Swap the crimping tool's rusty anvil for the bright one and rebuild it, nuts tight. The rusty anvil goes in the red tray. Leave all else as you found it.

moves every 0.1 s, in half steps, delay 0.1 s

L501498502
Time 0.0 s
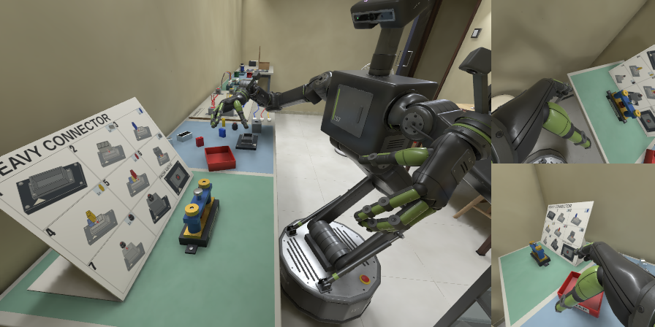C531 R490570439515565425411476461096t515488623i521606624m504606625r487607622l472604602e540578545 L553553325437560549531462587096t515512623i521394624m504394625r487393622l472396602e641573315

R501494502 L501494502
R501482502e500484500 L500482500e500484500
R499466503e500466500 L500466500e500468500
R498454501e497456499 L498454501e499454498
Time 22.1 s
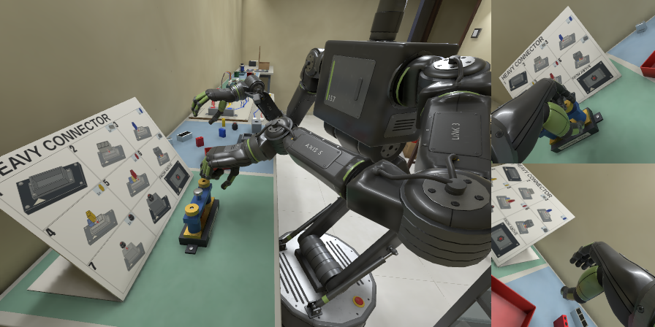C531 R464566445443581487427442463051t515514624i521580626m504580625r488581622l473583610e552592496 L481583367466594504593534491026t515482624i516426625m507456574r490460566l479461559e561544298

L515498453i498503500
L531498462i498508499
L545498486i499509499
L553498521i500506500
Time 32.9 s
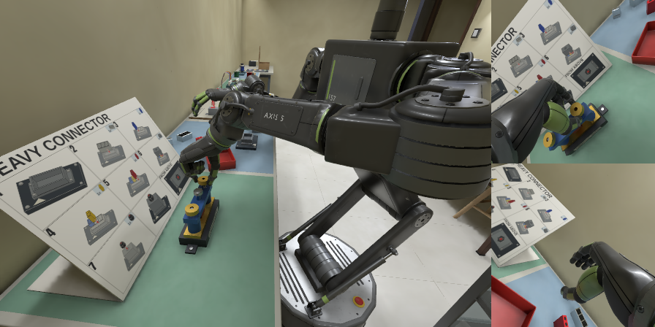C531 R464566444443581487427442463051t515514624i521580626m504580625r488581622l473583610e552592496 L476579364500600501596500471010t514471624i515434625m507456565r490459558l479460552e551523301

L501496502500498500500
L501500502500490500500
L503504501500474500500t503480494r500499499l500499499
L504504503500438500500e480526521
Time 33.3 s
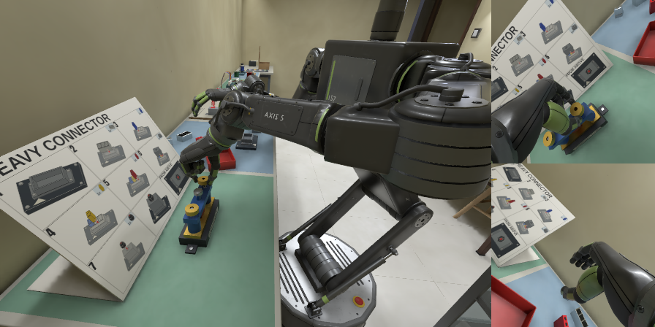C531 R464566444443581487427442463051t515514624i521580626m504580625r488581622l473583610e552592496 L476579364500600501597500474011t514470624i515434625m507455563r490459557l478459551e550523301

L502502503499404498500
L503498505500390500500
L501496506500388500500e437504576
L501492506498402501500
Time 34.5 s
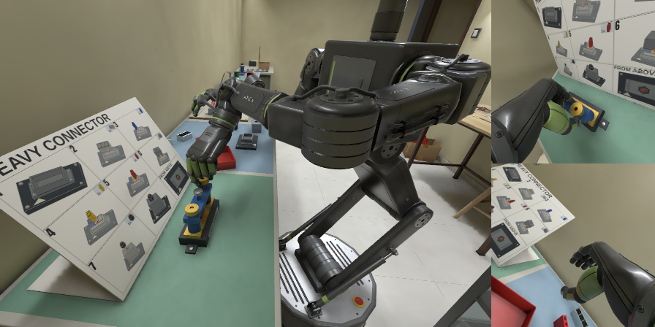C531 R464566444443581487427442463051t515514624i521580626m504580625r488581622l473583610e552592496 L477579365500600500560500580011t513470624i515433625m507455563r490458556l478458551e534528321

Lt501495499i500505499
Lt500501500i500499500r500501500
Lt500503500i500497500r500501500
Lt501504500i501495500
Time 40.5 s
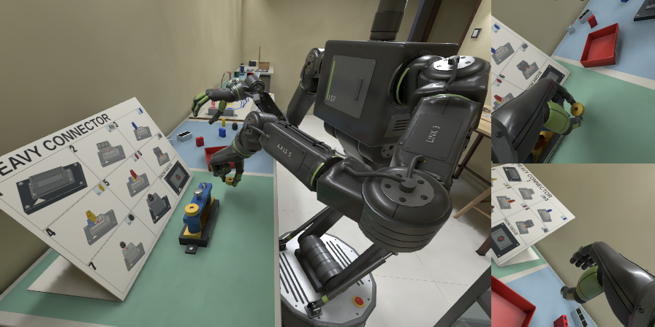C531 R464566444443581487427442463051t515514624i521580626m504580625r488581622l473583610e552592496 L491594382500600500583500444012t516471624i516435625m507454562r490457556l478459551e553549305

L502532499t501486497i501514496
L502520499t500492498i499509498
hold
Lt501491498
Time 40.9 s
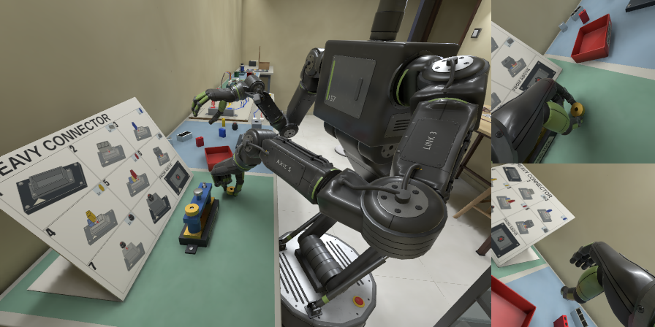C531 R464566444443581487427442463051t515514624i521580626m504580625r488581622l473583610e552592496 L491602382500600500581500441012t516472624i516434625m507454562r490457556l478459551e555553306

hold
L502498499
Lt501496499i501504499
Lt499500500i500499500
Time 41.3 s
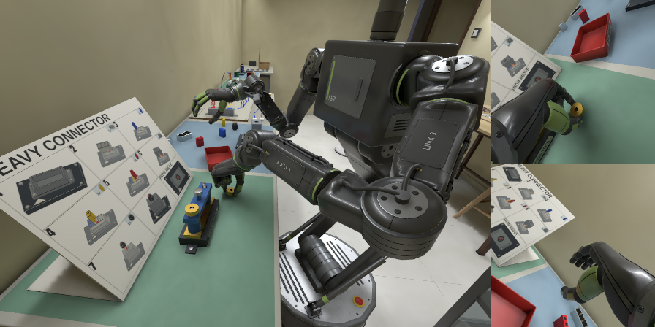C531 R464566444443581487427442463051t515514624i521580626m504580625r488581622l473583610e552592496 L491602382500600500581501442013t516472624i515434626m507454562r490457556l478459551e555553306

Lt500502500i500497500
Lt500504500i500496500
Lt500509500i500492500m500501503r500501502l500501501
Lt500507500i500494500m500501506r500501504l500501503
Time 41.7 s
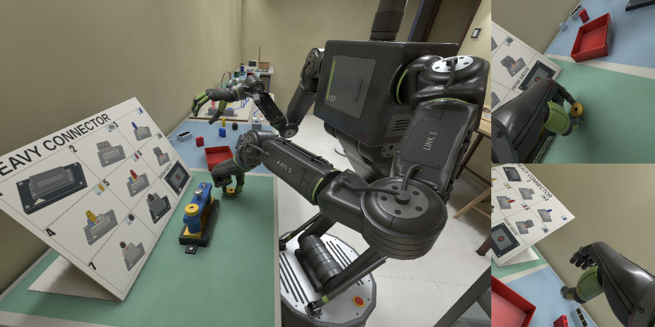C531 R464566444443581487427442463051t515514624i521580626m504580625r488581622l473583610e552592496 L491602382500600500581501442018t516475624i515430626m507455562r490457556l478459551e555553306

Lr500503505l501502506
Lm499500506r500501506
Lm499500506l500500503
Lm500501505r500499503l500500503
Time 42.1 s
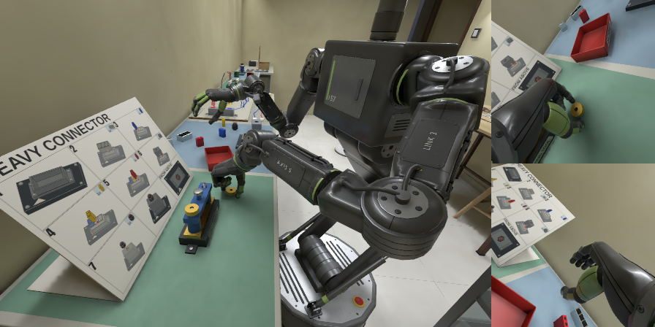C531 R464566444443581487427442463051t515514624i521580626m504580625r488581622l473583610e552592496 L491602382500600500581501442026t515481624i515425626m506456570r490460563l479461557e555553306

Lm500500502r500500502l500500502
L503496501i500501500m500500502r500500502
L503482501l500500501
L502462499t499499500
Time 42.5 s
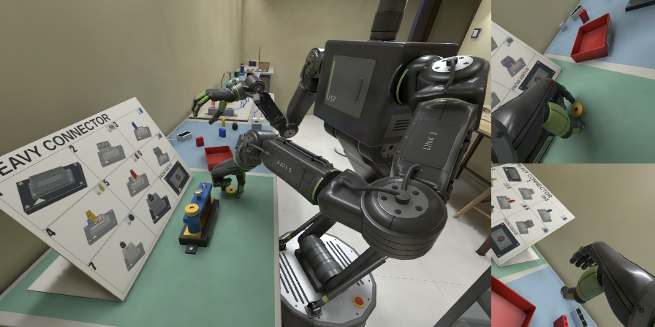C531 R464566444443581487427442463051t515514624i521580626m504580625r488581622l473583610e552592496 L491601382500600500581500442026t515481624i515425626m506456573r490459565l479461559e555553306

L498440488501494502500t500499500
L492424473506486506500
L485420453509480511500
L479428434508476514500e533466461
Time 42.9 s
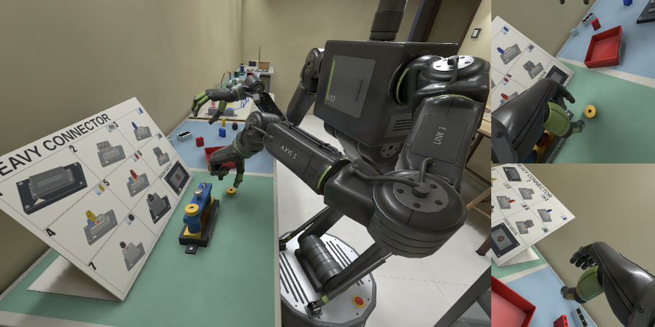C531 R464566445443581487427442463051t515514624i521580626m504580625r488581622l473583610e552592496 L490588378496600503585505447025t515481624i515425626m506456574r490459566l478461559e556549303

L476438421508476514500
L474444416508474514500
L472452413506474515500
L470460414504474516500
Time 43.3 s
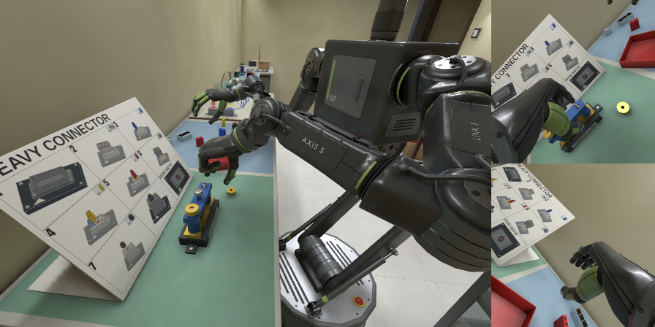C531 R464566444443581487427442463051t515514624i521580626m504580625r488581622l473583610e552592496 L484575361484598507592517465025t515481624i515425626m506456574r490459566l478461559e564542295

L467466413505472518500
L467476417504470519500
L470492434502474515500
L478512464501482511500
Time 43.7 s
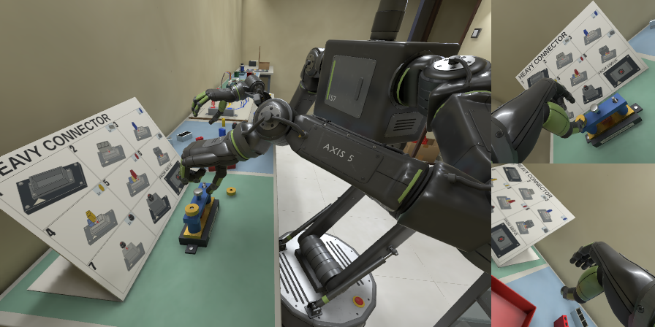C531 R464566444443581487427442463051t515514624i521580626m504580625r488581622l473583610e552592496 L477568342470595505594530486025t515481624i515425626m506456574r490459566l478461559e573541290

L488516486499490507500
L497508499
hold
hold
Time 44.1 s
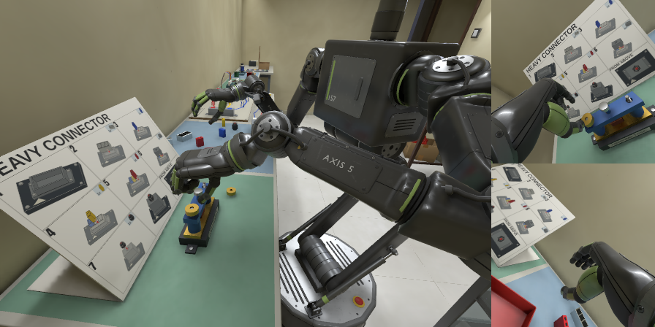C531 R464566444443581487427442463051t515514624i521580626m504580625r488581622l473583610e552592496 L474571339466594503594534492025t515481624i515425626m506456574r490459566l478461559e574544291

L503500501499504498500t500499500i500502500
L500508500498526488500
L496514497494548478500
L494512497491560475500
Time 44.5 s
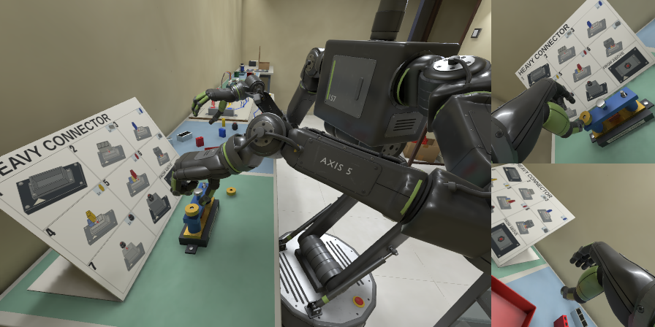C531 R464566444443581487427442463051t515514624i521580626m504580625r488581622l473583610e552592496 L474572339473596506594528479023t515480624i515427626m506456574r490459566l478461559e574542290

L494512501488564475500
L497512504486566476500
L499514507483568478500
L501518506487550485500
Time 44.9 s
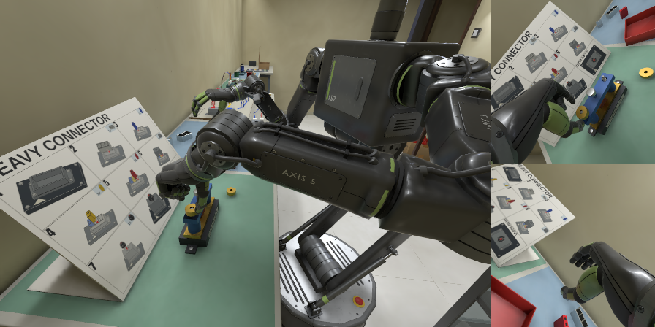C531 R464566444443581487427442463051t515514624i521580626m504580625r488581622l473583610e552592496 L473576339495600505576507436023t515480624i515427626m506456574r490459566l478461559e564536293

L503522505t500498500i500503500
L504520500497504499500t500495500i500506500
L504512500i500506500
Lt500495500i500506500
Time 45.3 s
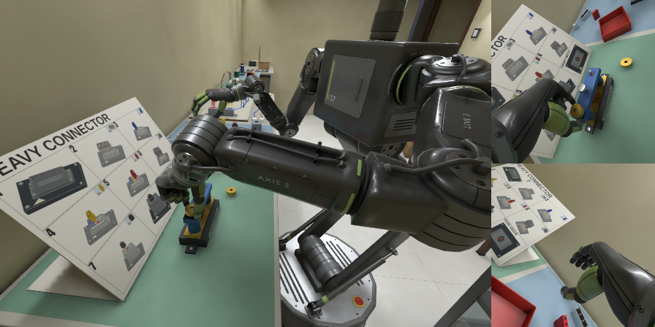C531 R464566444443581487427442463051t515514624i521580626m504580625r488581622l473583610e552592496 L474580340500600501565501424018t515477625i515431626m506456574r490459566l478461559e558537297

L501502502t500495500i500501500
hold
Lt500497499i501507498
Lt500490497i501514496m500500498r500500498l501500498
L503498501500476500500t501484495i502519494m500500497r500500497
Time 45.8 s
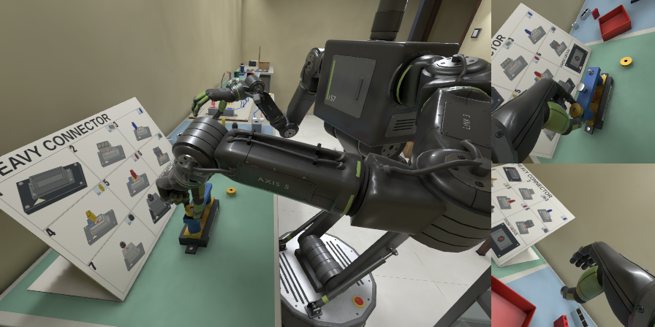C531 R464566444443581487427442463051t515514624i521580626m504580625r488581622l473583610e552592496 L474581340500600501565501424015t515474625i515432626m506456574r490459566l478461559e558538297

L503496501500442500500t501483495i503519494m500500497l501500497
L503496501500424500500i503518495m500500497r500500497
L504494503501416502500t504484496m500500497r500500497l500500498e514522497
L502494503501412502500m500500497l500500498e501560518
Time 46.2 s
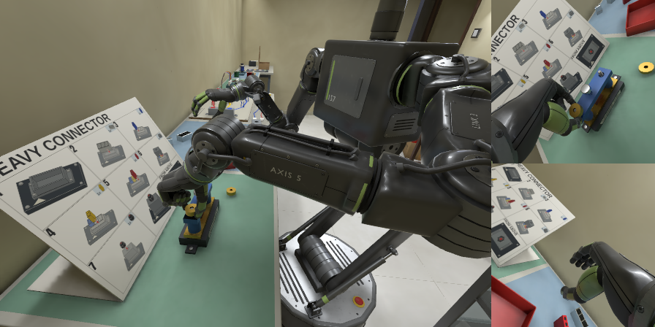C531 R464566444443581487427442463051t515514624i521580626m504580625r488581622l473583610e552592496 L474581340501600500587500451012t513473624i515434625m506456571r490459563l479461556e562536295

L501494502502406499500m500500497r500500497l500500498e485568534
L501494502502396499500
L502496503500406504500t503488497i502512497l500500499
L505500504494472522500t500496499i500503499m500500501r500500501l500500501
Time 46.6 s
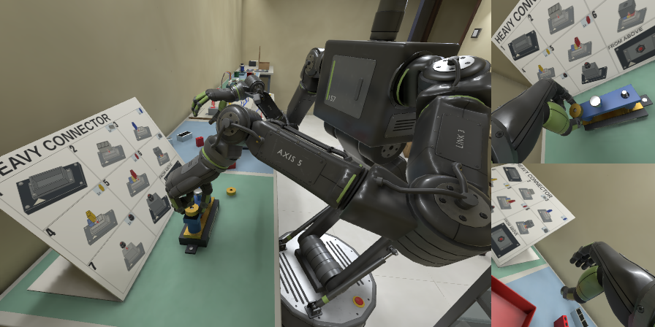C531 R464566444443581487427442463051t515514624i521580626m504580625r488581622l473583610e552592496 L474581339500600501598499520013t514473624i515435625m506456567r491460559l479461554e559548300

L509504504491540537500t500501500i500498500
L523510501493570545500t501503500i500496500
L535512492496568541500t500505500i500495500m500500501r500500501
L535508480499542526500t500509500i500493499m500500502r500500502l500500502
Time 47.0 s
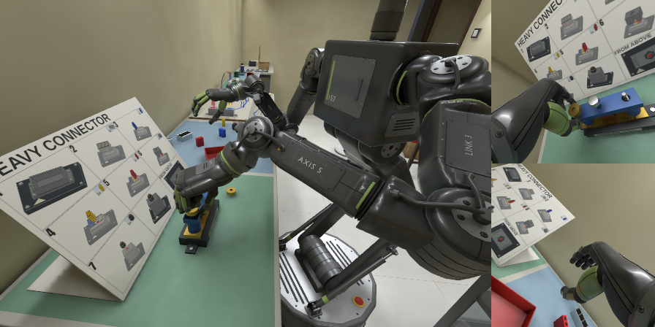C531 R464566444443581486427442463051t515514624i521580626m504580625r488581622l473583610e552592496 L475582340476597499597524510017t514475624i515430626m506456568r491460560l479461555e570551296

L531502473t501506500i501498499m500500504r499499503
L531498473m500500505r500500504
L539496483i501508499r500500502l500500502
L549496509i501509499r500500502
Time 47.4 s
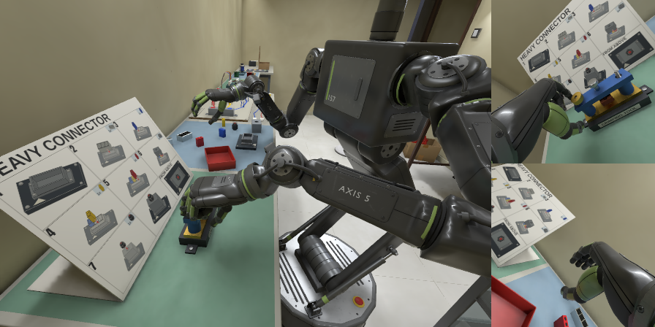C531 R464566444443581487427442463051t515514624i521580626m504580625r488581622l473583610e552592496 L480583335466594503594535493031t514482624i515416625m506456572r490459563l478461557e584549289

L547498538i501509499r500500502l500500502
L515498556i500502500e480512509
L480498555i500499501l501500501e453520519
L459498525
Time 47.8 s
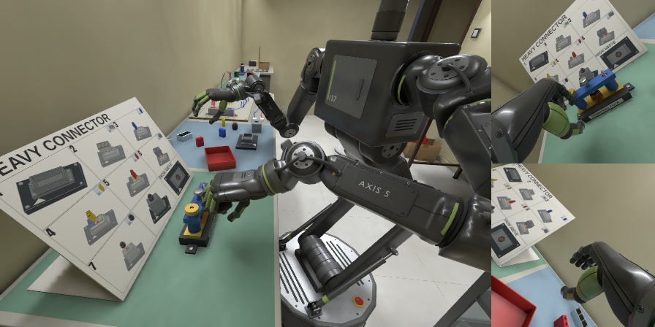C531 R465566444443581487427442463051t515514624i521580626m504580625r488581622l473583610e552592496 L488583341465594504593535493027t515483624i516426624m506456574r490460566l478461559e586549289

L455500493
L466500476
L480498468i499499500
L496498461i498499500
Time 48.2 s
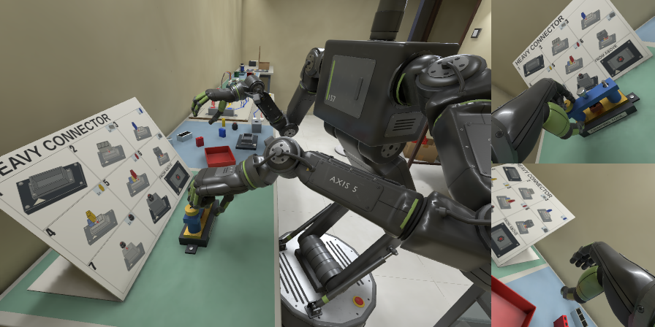C531 R464566444443581487427442463051t515514624i521580626m504580625r488581622l473583610e552592496 L479583343466594504594534492027t515483624i516425625m506456574r490460566l479461559e579551292

L512498456
L528498459
L540496477i499508499
L550496511i500508499
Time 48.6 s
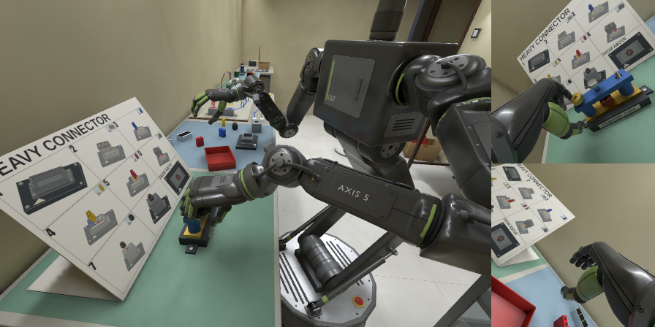C531 R464566444443581487427442463051t515514624i521580626m504580625r488581622l473583610e552592496 L480583335466594503594534492030t515483624i514418626m506456574r490460566l479461559e584548289

L547498538i501503500
L515498556i501500500
L480498555
L459498525i500499500
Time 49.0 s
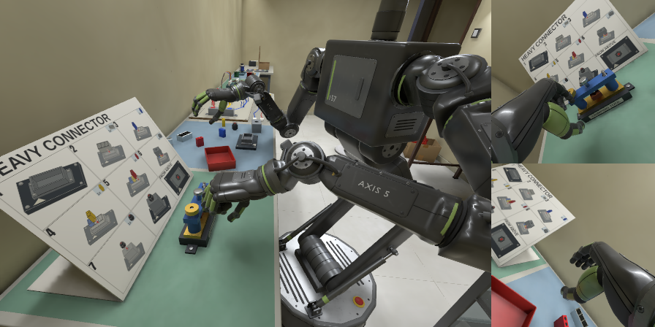C531 R465566444443581487427442463051t515514624i521580626m504580625r488581622l473583610e552592496 L488583341465594504593535493027t515483624i515425625m506456574r490460566l479461559e586550289

L455498493e468498509
L466498476e484488500
L481498467
L497498458
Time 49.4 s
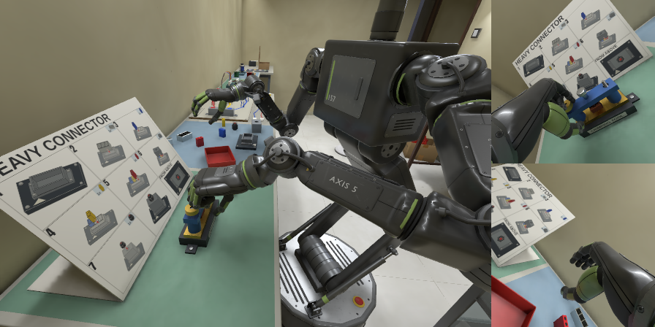C531 R464566445443581487427442463051t515514624i521580626m504580625r488581622l473583610e552592496 L479583343466594504594534492027t515483624i516426625m506456574r490460566l479461559e579551292

L512498452i498501500
L528498459i498506500
L542498476i499510500
L552496510i500510499
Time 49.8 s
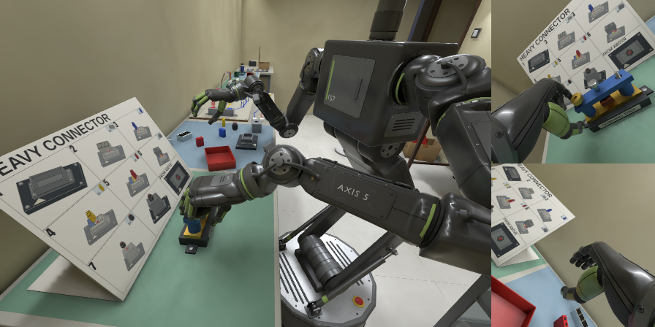C531 R464566444443581487427442463051t515514624i521580626m504580625r488581622l473583610e552592496 L480583335466594503594534492031t515483624i514417626m506456574r490460566l479461559e583548289

L547496538i501504499
L514498557i501500500
L480498555i500498500
L460498527
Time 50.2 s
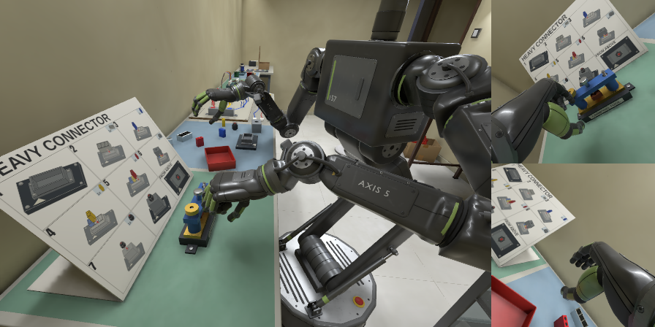C531 R465566444443581487427442463051t515514624i521580626m504580625r488581622l473583610e552592496 L488583341465594504593535493027t515483624i515426625m506456574r490460566l479461559e586550289

L455498493i500499500
L467498475
L481498467
L496500456e514480488
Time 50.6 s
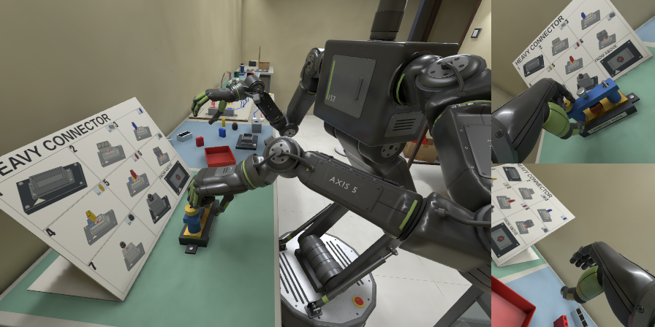C531 R464566445443581487427442463051t515514624i521580626m504580625r488581622l473583610e552592496 L479583343466594504594534492027t515483624i516426625m506456574r490460566l479461559e579552292

L508500454i498501500
L513498470i498506500
Li499509500
Li500509499
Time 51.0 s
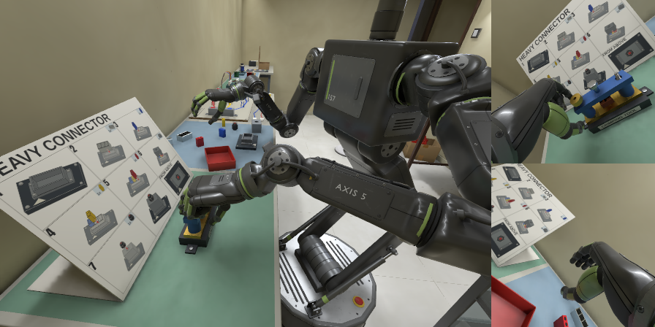C531 R464566444443581487427442463051t515514624i521580626m504580625r488581622l473583610e552592496 L479583336466594504594534492031t515483624i514418626m506456574r490460566l479461559e582549290

Li500509499
Li501509499
hold
L508498502i502508500
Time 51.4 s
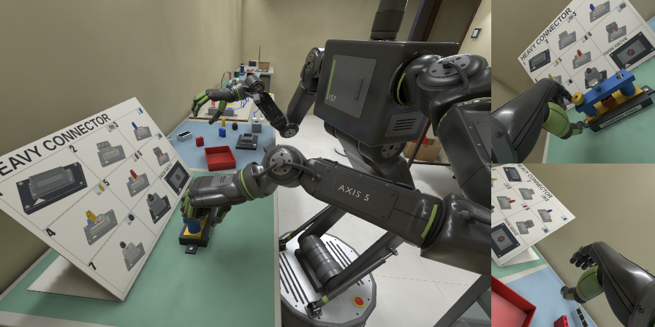C531 R464566444443581487427442463051t515514624i521580626m504580625r488581622l473583610e552592496 L479583335466594503594534493029t515483624i513422625m506456574r490460566l479461559e582549290

L521498493i502508500
L535498489m500500501
L548498512i502507499
L545498539i500499500
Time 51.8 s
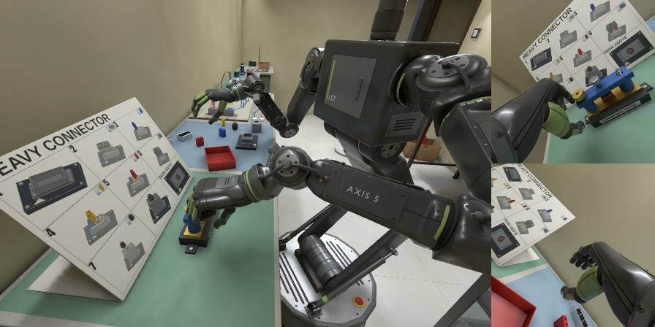C531 R464566444443581487427442463051t515514624i521580626m504580625r488581622l473583610e553592496 L482583334466594504594534493025t515483624i515428625m506456574r490460566l479461559e586547288

L515498556i499495500
L482498554i499494500
L459498525i500496500
L455498493
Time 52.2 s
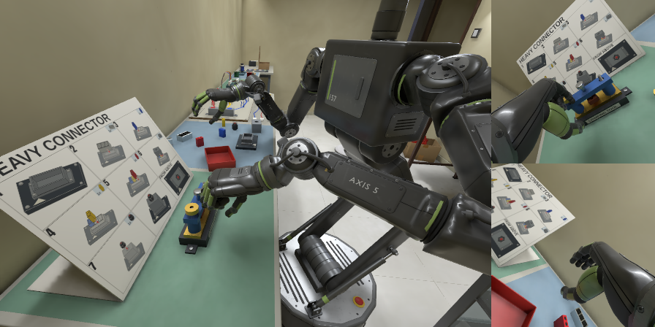C531 R465566444443581487427442463051t515514624i521580626m504580625r488581622l473583610e552592496 L486583344466594504594535493027t515483624i515426625m506456575r490460566l479461559e583551291

L466498476
L480498465
L496500456i498498500
L511500455
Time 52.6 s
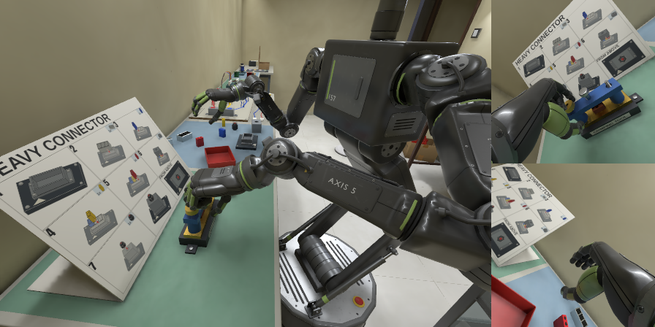C531 R464566445443581487427442463051t515514624i521580626m504580625r488581622l473583610e552592496 L478583341466594504594534492029t515483624i517422625m506456575r490460566l479461559e579551292

L529498461i498506500
L542498476i499508500
L552496510i500509500e532488487
L545496539i500502500
